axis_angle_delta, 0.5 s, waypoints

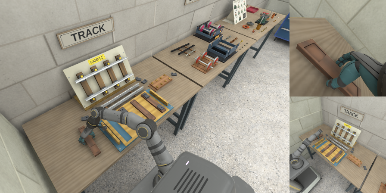R 559 181 19, 0 0 -100, 8 100 0, 54, tips 13 6 105, 18 72 106, 4 72 106. Base. Camera -5 290 969, 46 -49 -74, -69 -72 4

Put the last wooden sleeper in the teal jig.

position: 0.0 0.0 0.0; gripper: 3.6; thumb: 0.0 0.7 0.0; index: 0.0 -0.9 0.0; middle: 0.0 -1.1 0.0
base: 0.0 0.0 0.0
